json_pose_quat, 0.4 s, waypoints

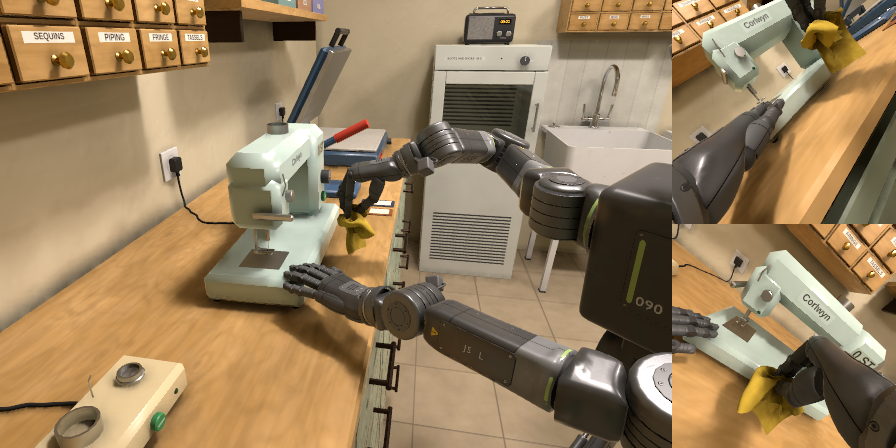R 280 -537 1025, 28 -25 -93, 68 -62 37, 0, tips 13 38 123, 22 50 126, 4 53 128, -12 47 121, -27 84 110. L 423 -407 895, 11 -51 -85, -17 83 -52, 29, tips 55 -104 74, 27 -144 96, 4 -153 102, -18 -145 97, -40 -122 87. Camera 773 150 1358, -51 -77 -39, -83 55 -1
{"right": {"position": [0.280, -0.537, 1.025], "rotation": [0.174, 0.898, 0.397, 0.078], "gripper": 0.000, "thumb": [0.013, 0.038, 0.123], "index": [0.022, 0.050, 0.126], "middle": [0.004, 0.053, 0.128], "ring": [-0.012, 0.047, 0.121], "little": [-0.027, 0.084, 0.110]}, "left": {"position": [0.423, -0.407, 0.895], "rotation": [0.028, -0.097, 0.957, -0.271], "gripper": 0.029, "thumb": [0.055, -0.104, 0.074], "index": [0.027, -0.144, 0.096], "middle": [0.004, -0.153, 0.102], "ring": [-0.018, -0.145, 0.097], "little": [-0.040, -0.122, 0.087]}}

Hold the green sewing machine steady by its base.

{"right": {"position": [0.283, -0.535, 1.024], "rotation": [0.169, 0.898, 0.398, 0.079], "thumb": [0.020, 0.074, 0.103], "index": [0.018, 0.026, 0.113], "middle": [0.005, 0.035, 0.119]}, "left": {"position": [0.422, -0.398, 0.908], "rotation": [0.024, -0.098, 0.963, -0.248], "gripper": 0.022, "index": [0.028, -0.136, 0.105], "middle": [0.004, -0.147, 0.108], "ring": [-0.017, -0.139, 0.104], "little": [-0.041, -0.123, 0.084]}}
